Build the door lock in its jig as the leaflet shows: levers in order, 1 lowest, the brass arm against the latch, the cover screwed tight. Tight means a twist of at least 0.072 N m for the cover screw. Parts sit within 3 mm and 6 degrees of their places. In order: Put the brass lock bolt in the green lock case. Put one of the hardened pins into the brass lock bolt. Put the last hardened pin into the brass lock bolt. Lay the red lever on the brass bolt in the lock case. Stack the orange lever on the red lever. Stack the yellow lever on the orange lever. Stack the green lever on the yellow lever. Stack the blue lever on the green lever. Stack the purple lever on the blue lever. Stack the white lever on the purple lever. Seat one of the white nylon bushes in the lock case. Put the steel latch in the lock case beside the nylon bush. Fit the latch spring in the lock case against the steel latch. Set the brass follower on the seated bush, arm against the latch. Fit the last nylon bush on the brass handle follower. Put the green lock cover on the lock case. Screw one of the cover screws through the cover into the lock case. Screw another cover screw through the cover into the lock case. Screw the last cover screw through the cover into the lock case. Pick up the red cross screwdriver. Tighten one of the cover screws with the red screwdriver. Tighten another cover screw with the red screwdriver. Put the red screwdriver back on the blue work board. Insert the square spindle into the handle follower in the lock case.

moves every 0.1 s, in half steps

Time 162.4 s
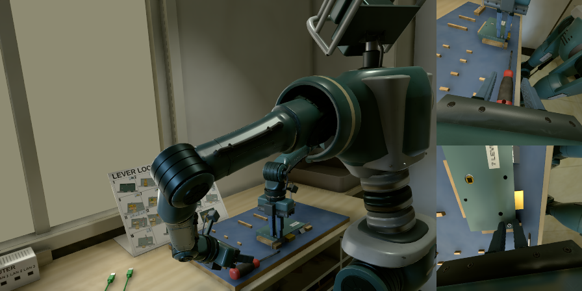C511 R541625497500600501582500443015e590552550 L512618457566549557565500424050e486535377

R500498500500382498500
R500500500500382498500
R500500500500382500500
R500500500500384500500
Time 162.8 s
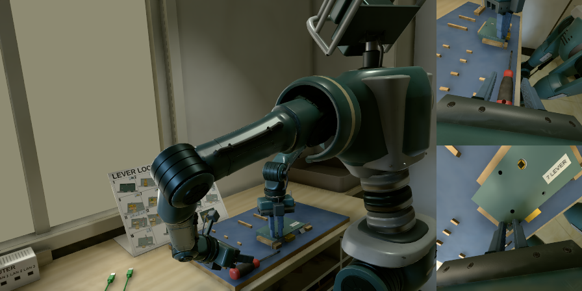C511 R541625497500600501597500524015e587545550 L512618457566549557565500424050e486535377

R500500500500382500500
R500500500500382500500
R500500500500384498500
R500500500500382498500
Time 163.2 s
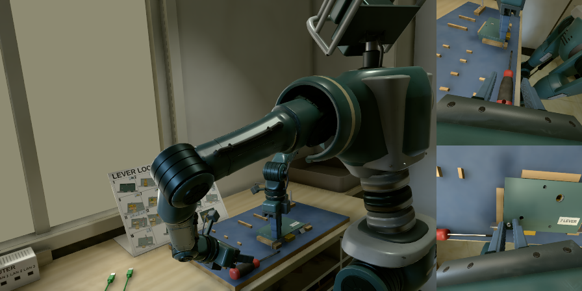C511 R541625497500600501545500589015e584539549 L512618457566549557565500424050e486535377

R500502500500382500500
R500500500500392500500e494486499
R500500500500430500500
R500500500500474500500
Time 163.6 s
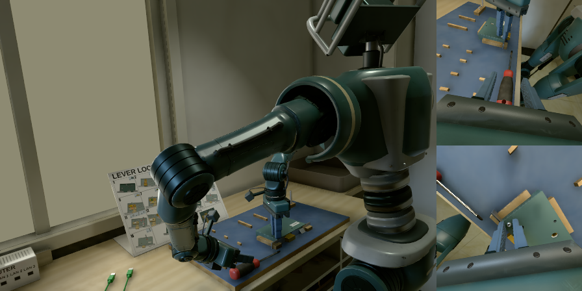C511 R541625497500600500474500597015e582536549 L512618457566549557565500424050e486535377

hold
hold
R500500500500548500485
R500500500500596500500
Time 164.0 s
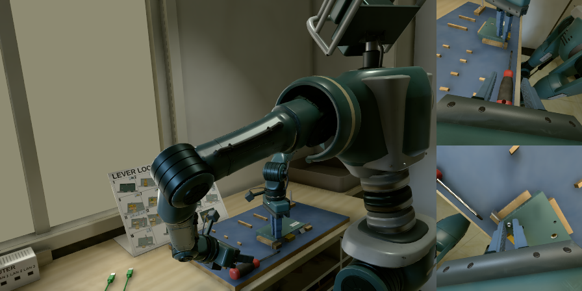C511 R541625497500600500485500599015e582537549 L512618457566549557565500424050e486535377

R500500500500616500500
R500500500500618500500
R500500500500618500500
R500500500500618500500
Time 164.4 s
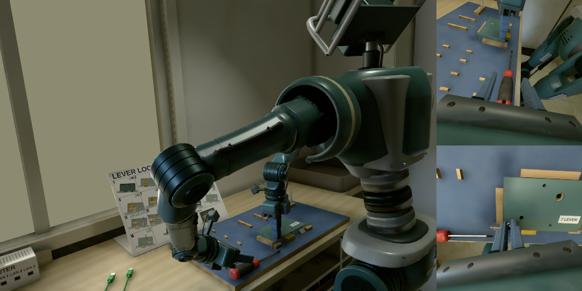C511 R541625497500600501565499576007e585542550 L512618457566549557565500424050e486535377

R500500500500618500500
R500500500500618500500
R500500500500618502500
R500500500500618502500
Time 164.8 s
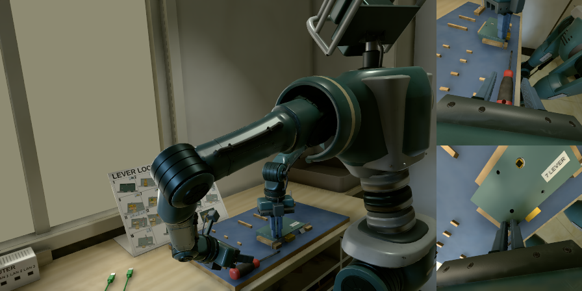C511 R541625497501600501600499500007e588548550 L512618457566549557565500424050e486535377

R500500500500618500500
R500500500500618500500
R500500500500618500500
R500500500500618502500
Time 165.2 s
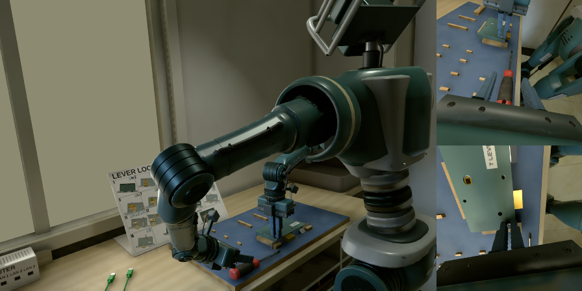C511 R541625497501600501566500425007e592555549 L512618457566549557565500424050e486535377

R500500500500620502500e516528494
R500500500500618500500
R500500500498618500500
R500500500498618500500
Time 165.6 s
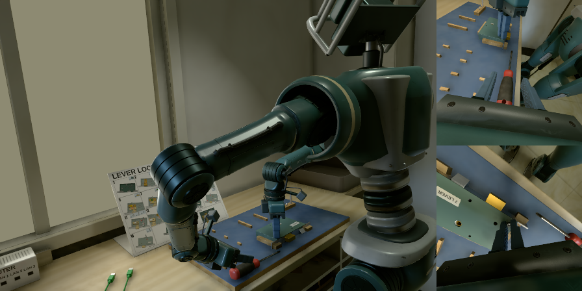C511 R541625497501600500485500401007e595562547 L512618457566549557565500424050e486535377

R500500500500618500500
R500500500500618500500
R500500500500618500500
R500500500500618500500
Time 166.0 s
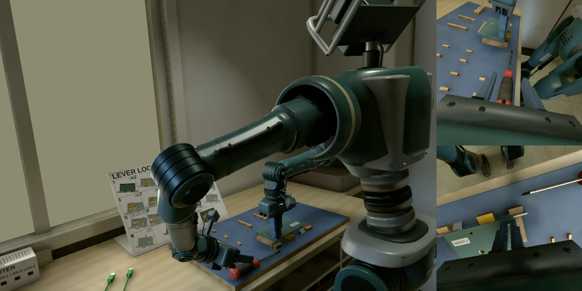C511 R541625497501600500421501439007e599570543 L512618457566549557565500424050e486535377

R500500500500618500500
R500500500500618500500
R498500500500616500500
R498500500500610500510
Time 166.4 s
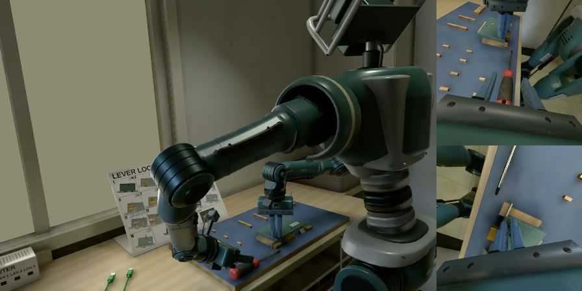C511 R541626497501600500405501530007e604578537 L512618457566549557565500424050e486535377

R498500500500570502508
R500500498
R502500499500504500500
R500500500500492500500
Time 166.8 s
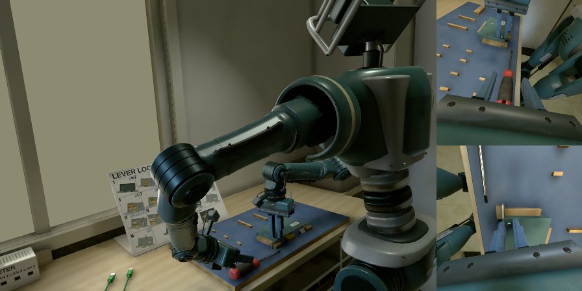C511 R541626497500600500419500558015e605581534 L512618457566549557565500424050e486535377

R500500500500452500500
R500500500500412500500
R500500500500390500500
R500500500500388498500
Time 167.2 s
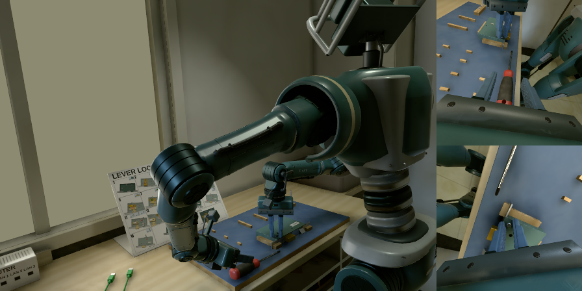C511 R541626497500600500400500509015e603576539 L512618457566549557565500424050e486535377

R500500500500388498500
R500500500500386500500
R502500500500386500500
R502498500500388500500
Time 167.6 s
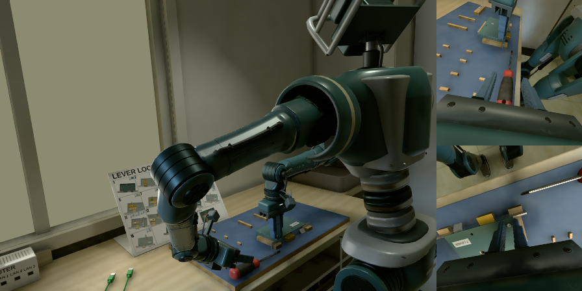C511 R541626497501600501426501433015e598568544 L512618457566549557565500424050e486535377

R500498498500386500500
R498500500500386500500
R500500500500386500500
R500500500500388500500
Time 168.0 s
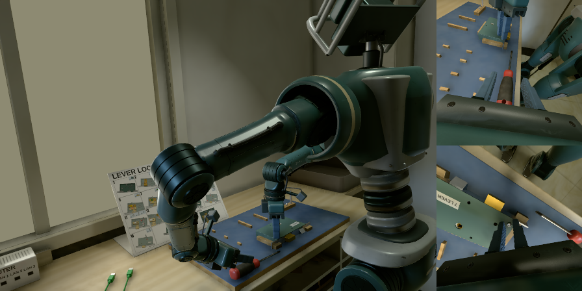C511 R541625497500600501500501400015e594560548 L512618457566549557565500424050e486535377

R500498500500386500500
R500498500500388498500
R500500500500386498500
R500500500498386500500
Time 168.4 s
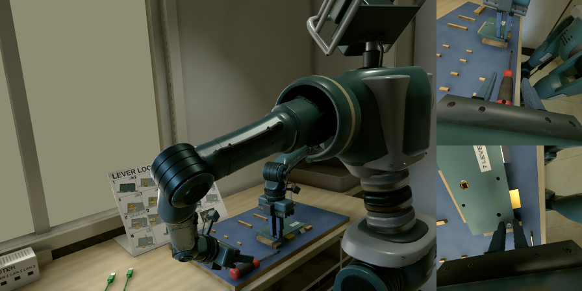C511 R541625497501600501574500433015e590552549 L512618457566549557565500424050e486535377

R500500500498388500500
R500500500500386500500
R500500500500386500500
R500500500500386500500
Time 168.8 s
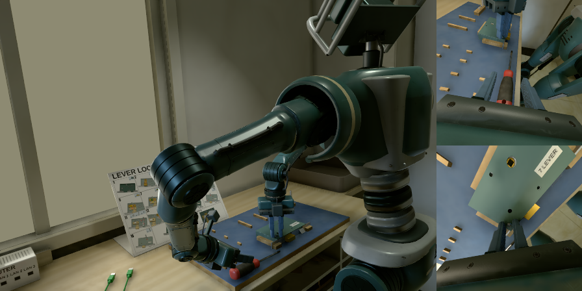C511 R541625497500600500600500508015e587546550 L512618457566549557565500424050e486535377

R500500500500386500500
R500500500500386500500
R500500500500386500500
R500500500500386500500
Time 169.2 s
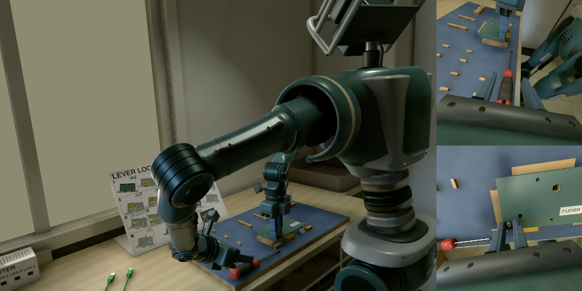C511 R541625497500600500561500579015e584540549 L512618457566549557565500424050e486535377

R500500502500386498500
R500500500500394498500
R500500500500432500500
hold
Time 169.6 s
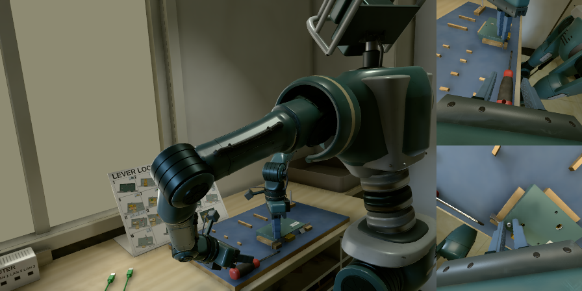C511 R541625497500600500495500600015e582536549 L512618457566549557565500424050e486535377

R500500502500496500500
R500500500
R500500500500508500484
R500500500500546500500
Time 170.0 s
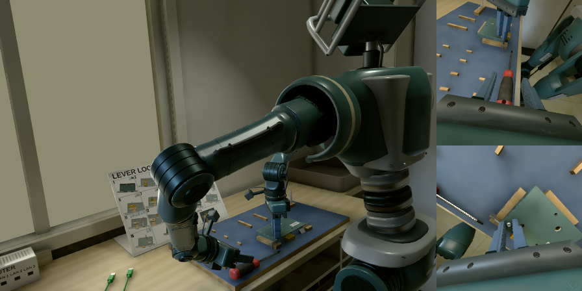C511 R541625497500600500495500600009e582536549 L512618457566549557565500424050e486535377

R500500500500586500500
R500500500500608500500
R500502500500612500500
R500502500500612500500
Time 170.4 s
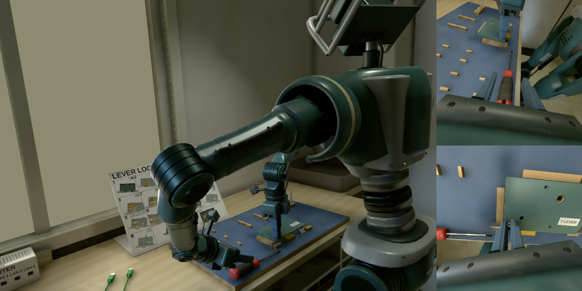C511 R541625497501600500561499579007e584540549 L512618457566549557565500424050e486535377

R500502500500610500500
R500502500500612500500
R500500500500610500500
R500500500500610500500
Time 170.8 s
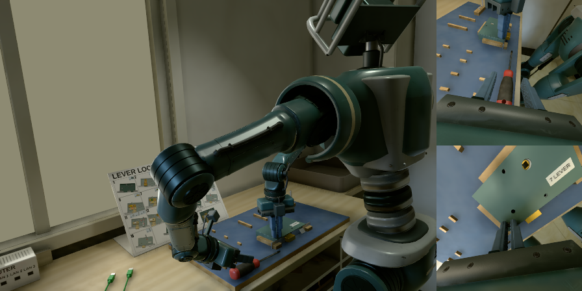C511 R541625497501600500599499510007e587546550 L512618457566549557565500424050e486535377

R500500500500612500500
R500500500500612500500
R500500500500610500500
R500500500500610500500
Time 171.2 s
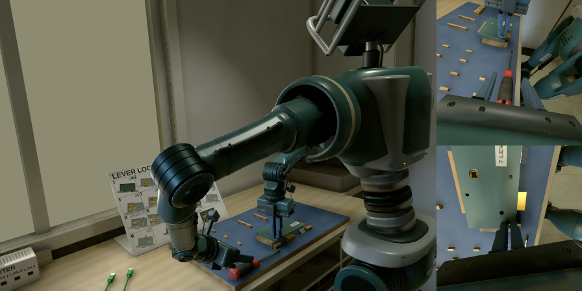C511 R541625497501600500576500435007e590552549 L512618457566549557565500424050e486535377

R502500500500612500500
R502500500500612500500
R500500500500606500500
R500500500500590500500
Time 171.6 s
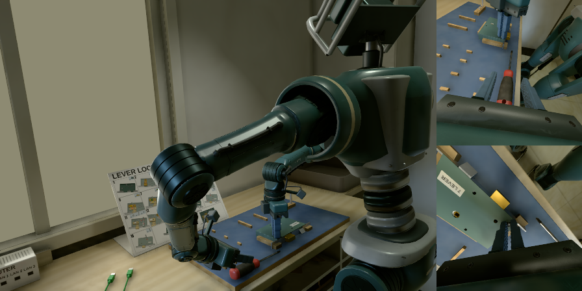C511 R541625497501600500506500400007e594559548 L512618457566549557565500424050e486535377

R500500500500572500500
R500500500500562500500
R500500500500560500500
R500500500500560500500
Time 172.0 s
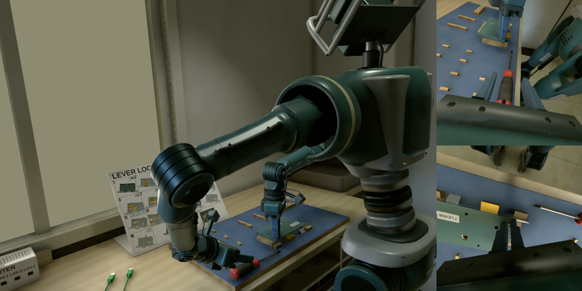C511 R541625497501600500458500409007e596563546 L512618457566549557565500424050e486535377

R500500500500560500500
R500500500500560500500
R500500500500560500500
R500500500500560500500
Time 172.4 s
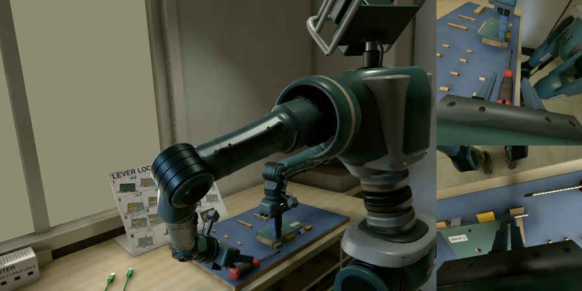C511 R541626497501600500423501436007e598568544 L512618457566549557565500424050e486535377

R500500500500560500500
R500500500500558500500
R500500500500556500500
R500500498500544500500
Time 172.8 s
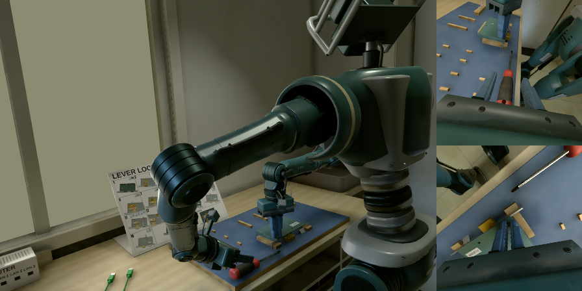C511 R541626498501600500404501474007e600572542 L512618457566549557565500424050e486535377

R500500498500530500500
R500500500500500500500
hold
hold
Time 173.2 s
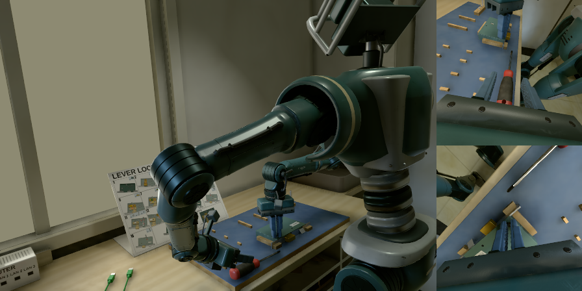C511 R541626497501600500402501481007e601572541 L512618457566549557565500424050e486535377

hold
hold
R500500500500500500510
R500500500500500500508
hold
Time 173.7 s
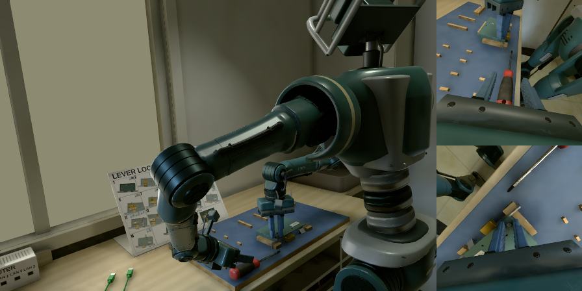C511 R541626497501600500402501481015e601572541 L512618457566549557565500424050e486535377

hold
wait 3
R501490504500496500500
R502472509500492500503
R506470526500474500500
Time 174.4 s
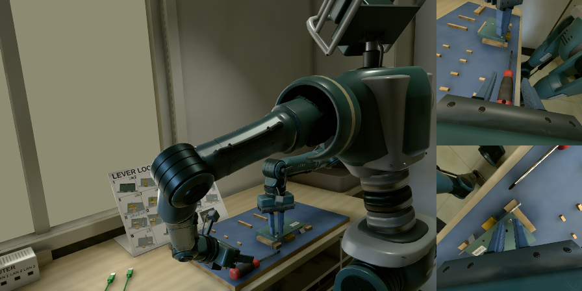C511 R541622499501600500403501476018e601571543 L512618457566549557565500424050e486535377

R511482548500446500500
R517494564500426500500
R519500573500418500500
R518502575500416500500
